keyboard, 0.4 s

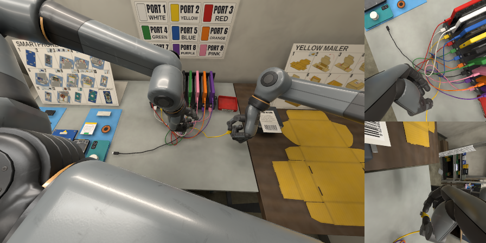R 181 467 247, -65 75 11, 21 32 -93, 0, tips 16 35 108, 25 57 109, 6 45 63, -14 43 57. L 36 418 272, 74 64 21, 64 -76 8, 16, tips 17 -30 124, 25 -63 124, 6 -63 125, -13 -40 66. Base. Head 18 58. Camera 579, 0 84 54, 100 0 0

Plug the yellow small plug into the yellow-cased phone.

R> a26 r11 w8 i8 q19 j4 thumb 0 -3 1 index 1 4 2 L> x1
